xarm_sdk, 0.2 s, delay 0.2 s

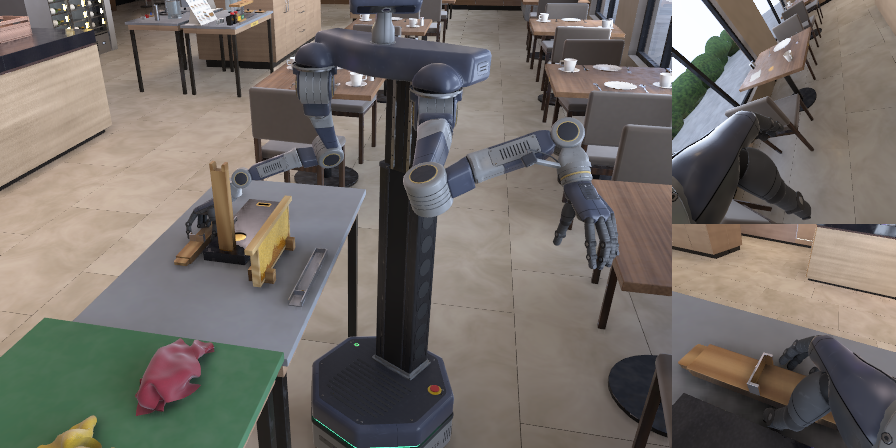R 343 -503 25, 43 25 -87, 50 -87 0, 63, tips 15 7 125, 24 86 125, 6 85 125, -10 40 66, -21 39 60. L 216 659 361, 14 4 -99, -49 -86 -10, 96, tips 15 12 123, 21 -106 124, 4 -106 125, -13 -107 122, -28 -104 102. Base. Camera 1295 1019 963, -64 -61 -46, -68 73 -1
right.set_servo_cartesian([342.8, -503.4, 25.0, -180.0, -29.8, 29.9])
right.set_gripper_position(560)
right.move_thumb(15.2, 7.2, 124.6)
right.move_index(23.9, 85.5, 125.3)
right.move_middle(6.3, 85.4, 125.4)
right.move_ring(-9.7, 40.4, 65.7)
right.move_little(-21.1, 39.4, 59.5)
left.set_servo_cartesian([215.9, 658.8, 361.0, -174.2, -6.0, -30.4])
left.set_gripper_position(850)
left.move_thumb(15.0, 12.0, 123.1)
left.move_index(21.1, -105.7, 124.2)
left.move_middle(4.0, -106.2, 125.3)
left.move_ring(-12.5, -106.9, 121.5)
left.move_little(-28.1, -104.4, 102.2)
base.move(0.0, 0.0, 0.0)

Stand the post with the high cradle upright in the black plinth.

right.set_servo_cartesian([342.0, -504.0, 19.1, -180.0, -29.8, 29.9])
right.set_gripper_position(544)
right.move_thumb(15.2, 8.9, 124.6)
right.move_index(23.9, 83.4, 125.3)
right.move_middle(6.3, 83.3, 125.4)
right.move_little(-20.9, 39.5, 59.7)
left.set_servo_cartesian([215.8, 659.0, 360.9, -174.1, -6.1, -30.4])
